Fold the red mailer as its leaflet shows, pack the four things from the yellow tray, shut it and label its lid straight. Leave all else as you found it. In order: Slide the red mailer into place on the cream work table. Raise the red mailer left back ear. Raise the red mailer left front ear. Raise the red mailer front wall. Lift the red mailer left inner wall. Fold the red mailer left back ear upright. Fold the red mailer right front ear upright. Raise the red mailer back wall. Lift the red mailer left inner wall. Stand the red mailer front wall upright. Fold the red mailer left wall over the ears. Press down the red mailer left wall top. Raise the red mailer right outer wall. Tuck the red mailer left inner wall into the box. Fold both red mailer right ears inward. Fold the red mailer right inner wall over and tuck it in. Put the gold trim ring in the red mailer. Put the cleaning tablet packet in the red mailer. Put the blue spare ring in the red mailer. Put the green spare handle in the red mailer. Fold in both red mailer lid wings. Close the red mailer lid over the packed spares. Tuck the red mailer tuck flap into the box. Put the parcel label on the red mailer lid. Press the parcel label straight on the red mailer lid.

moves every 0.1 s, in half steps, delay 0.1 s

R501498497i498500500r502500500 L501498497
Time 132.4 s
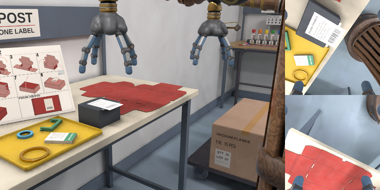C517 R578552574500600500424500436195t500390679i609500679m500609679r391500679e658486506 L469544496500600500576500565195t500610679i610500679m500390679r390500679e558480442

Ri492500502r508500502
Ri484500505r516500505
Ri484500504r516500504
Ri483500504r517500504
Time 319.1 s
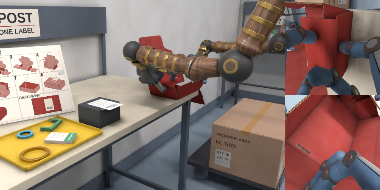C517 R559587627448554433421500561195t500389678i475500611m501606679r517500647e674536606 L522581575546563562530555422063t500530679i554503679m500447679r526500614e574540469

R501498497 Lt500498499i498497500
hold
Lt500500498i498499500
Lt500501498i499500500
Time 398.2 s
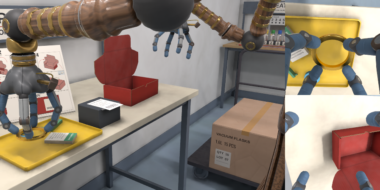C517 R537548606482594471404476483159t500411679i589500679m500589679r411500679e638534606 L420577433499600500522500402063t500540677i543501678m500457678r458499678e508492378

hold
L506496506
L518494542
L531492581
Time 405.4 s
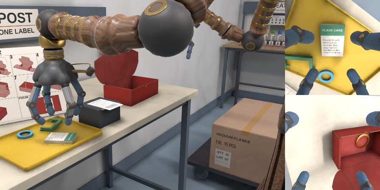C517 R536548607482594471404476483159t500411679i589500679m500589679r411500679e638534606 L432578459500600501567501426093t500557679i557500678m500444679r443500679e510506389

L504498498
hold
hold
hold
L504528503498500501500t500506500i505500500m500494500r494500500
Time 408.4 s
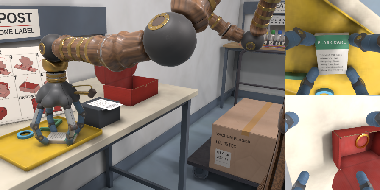C517 R536548607482594471404476483159t500411679i589500679m500589679r411500679e638534606 L432595459500600500567500426084t500552678i554499678m501449678r447501679e513511394

L503472501e488486495
L502446499
L502422499
L504412503
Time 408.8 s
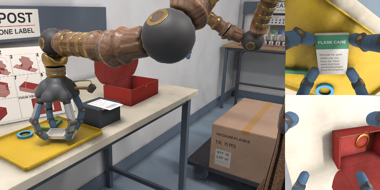C517 R536548607482594471404476483159t500411679i589500679m500589679r411500679e638534606 L432589459499600500567500426083t500552678i554499678m501449678r447501679e512509392

L503440501
L503478501
Li493503499m497507499r507497498
hold
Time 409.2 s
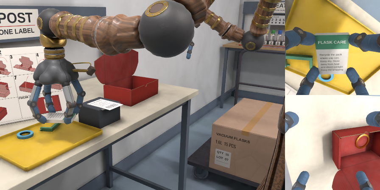C517 R537548606482594471404476483159t500411679i589500679m500589679r411500679e638534606 L432577459499600500567500426083t500552678i554499678m501449678r447501679e511506389

hold
hold
L517494543500510500500e480496518
L530488588500518500500i493504498m496507498e466498534
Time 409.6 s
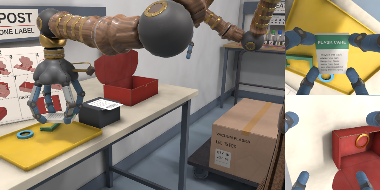C517 R536548607482594471404476483159t500411679i589500679m500589679r411500679e638534606 L432577459500600500567500426084t500552678i554499679m501449679r447500678e511506389

L535486606498522501500e460500547
L536486603500522500500e460500549
L536486603500522500500
L534488600500522500500
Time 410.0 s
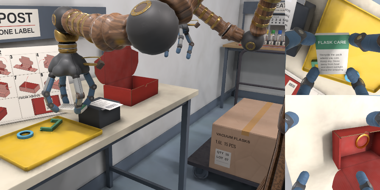C517 R536548607482594471404476483159t500411679i589500679m500589679r411500679e638534606 L439575480500600500555500417083t500552678i553500678m501449679r447500678e503506398

L535486602502522499500
L535486602502522499500e459494563
L535488602500522500500e459490568
L535488602500520500500i494505498m495507498e461492571
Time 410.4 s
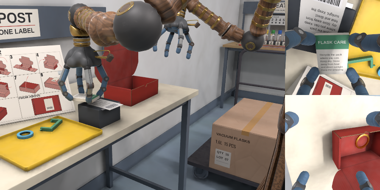C517 R536548607482594471404476483159t500411679i589500679m500589679r411500679e638534606 L446572502500600499541499409083t500552678i553500678m501449679r447501678e495505410

L537486601502520499500e465494574
L537488601503520501500e469492576
L542490598501516502500
L547492595501510502500
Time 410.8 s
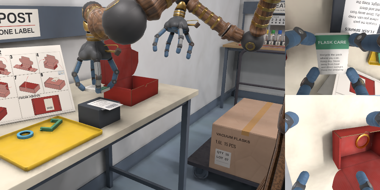C517 R536548607482594471404476483159t500411679i589500679m500589679r411500679e638534606 L453570524500600499526499403083t500552678i553500678m500449678r447501678e488504426

L553494594
L559498591e493502579
L560500590502500499500e494500581
L558498589e497498583
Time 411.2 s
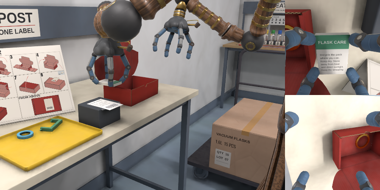C517 R537548607482594471404476483159t500411679i589500679m500589679r411500679e638534605 L465569545500600499522499402083t500552678i553500678m500449678r447501678e485504443

L558498589e501498586
L558498589e506496586
L558498589e508496587
L558498589e512492589
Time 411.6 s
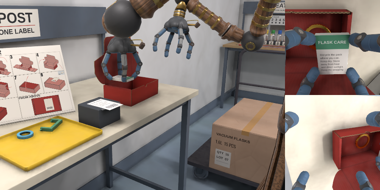C517 R537548607482594471404476483159t500411679i589500679m500589679r411500679e638534605 L477569565500600499522499402083t500552678i553500678m500449678r447501678e485503462

L557502588e516492589
L554514582e521494584
L538548561e525506564
L519578535e528516539
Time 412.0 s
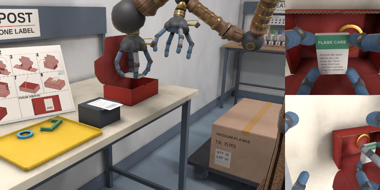C517 R537548607482594471404476483159t500411679i589500679m500589679r411500679e638534605 L489571585500600499522499402083t500552678i553500678m500449678r447501678e489502481

L505588513
L498580501
L495564496
L495548496
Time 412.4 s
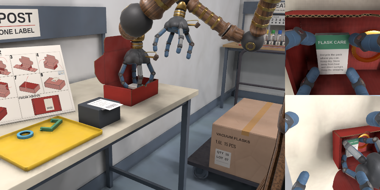C517 R537548607482594471404476483159t500411679i589500679m500589679r411500679e638534605 L492588591500600499522499402083t500552678i553500678m500449678r447501678e495506487

L498526496i494505499m495506499r508496498
hold
hold
hold
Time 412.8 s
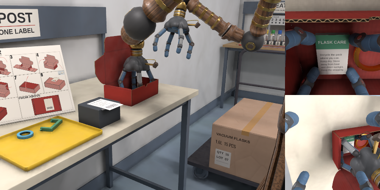C517 R537548607482594471404476483159t500411679i589500679m500589679r411500679e638534605 L491595591500600500522500402084t500552678i554500678m500449679r447501678e497508488

hold
hold
L500500496
L497500495
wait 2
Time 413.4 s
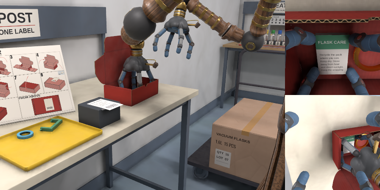C517 R537548607482594471404476483159t500411679i589500679m500589679r411500679e638534605 L491595590500600500522500402084t500552678i554500678m501449679r447500678e497508487

hold
Lt500497499i497502499m498503499r504498499
Lt500501500i499500500m500501500r500500501
Li501500500m500499500r499500500
Lt500502500i502500500m499498500r498500500
Lt500502500i502501500m499497500r498499500
Lt500503500i503501500m499497500r497499500
L501500497t500507500i507501500m498490500r493499500
Lm498489500
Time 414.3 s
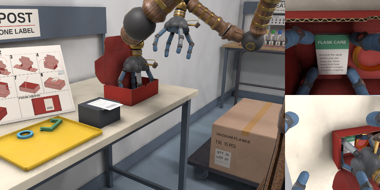C517 R537548607482594471404476483159t500411679i589500679m500589679r411500679e638534605 L491595590500600500522500402089t500555679i557500678m502446679r444501679e497508487

Li504500500m498489500r494500500
Lm499492500
L501482497
L501454497i500500501m500497501e484482500
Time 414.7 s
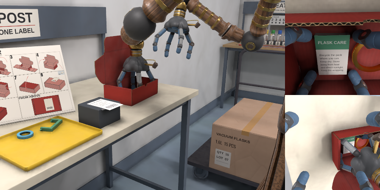C517 R537548607482594471404476483159t500411679i589500679m500589679r411500679e638534605 L491595590500600500522500402105t500561679i562500678m499436678r438500678e497508487

L501426497m501501500r501500500e477474499
L501408497m501504500e475470500
L492412481m501505500e474474489
L476426456e472482465
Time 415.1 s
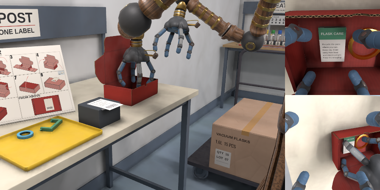C517 R537548607482594471404476483159t500411679i589500679m500589679r411500679e638534605 L491581590500600500522500402107t500561679i562500679m500435679r438500679e492504485

L464452433e474494444
L452478417e480502429
L448494408e485508422
L448498408e489506422
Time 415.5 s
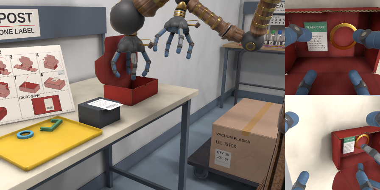C517 R537548607482594471404476483159t500411679i589500679m500589679r411500679e638534605 L483571578500600500522500402103t500561678i562500679m500438679r438500679e487503473

L449498410e493504424
L449496410e494500426
L449498410e497500427
L449498410e498498428
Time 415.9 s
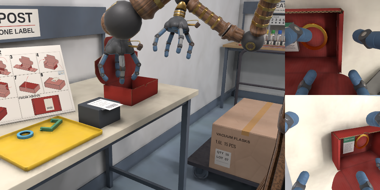C517 R537548607482594471404476483159t500411679i589500679m500589679r411500679e638534605 L472570558500600500521500402103t500561679i562500679m500438679r438500679e485504454

L449498410e499496432
L449496410e502494433
L448498412e502490437
L446500413
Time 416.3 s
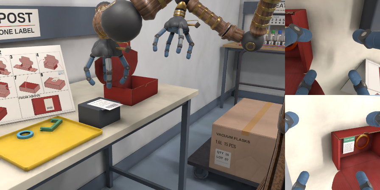C517 R537548607482594471404476483159t500411679i589500679m500589679r411500679e638534605 L460570539500600500521500402103t500561679i562500679m500438679r438500679e486504437

L443504415
L438506420
L436506421e500484459
L435506422e497480461
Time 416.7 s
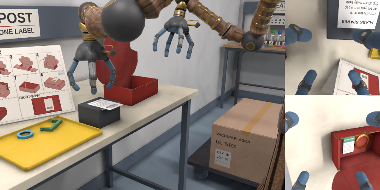C517 R537548607482594471404476483159t500411679i589500679m500589679r411500679e638534605 L447571520500600500521500402103t500561679i562500679m500438679r438500679e488502424

L436506421e499482464
L436508421e502484470
L436506421e499484473
L437506422e498484476
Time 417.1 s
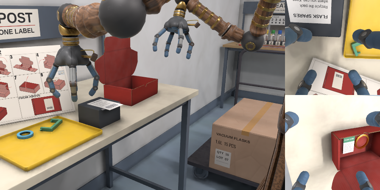C517 R536548607482594471404476483159t500411679i589500679m500589679r411500679e638534605 L432573503500600500521500402103t500561679i562500679m500438679r438500679e488499415

L437506422e497484481
L435506422e496482484
L437508422e493482488
L437508422e491482491
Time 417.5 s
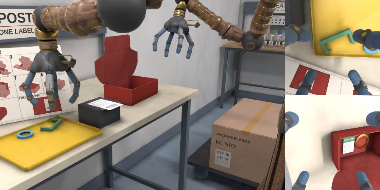C517 R536548607482594471404476483159t500411679i589500679m500589679r411500679e638534605 L417575486501600500521500402103t500561679i562500679m500438679r438500679e488495409

L437506422e489480497
L437504422e487480500
L454504441
L480500472
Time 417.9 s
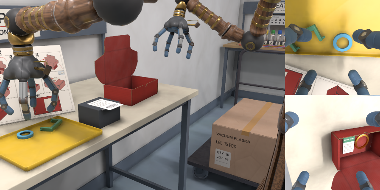C517 R536548606482594471404476483159t500411679i589500679m500589679r411500679e638534605 L403577469501600500522500402103t500561679i562500679m500438679r438500679e486491407

hold
hold
hold
L503498501
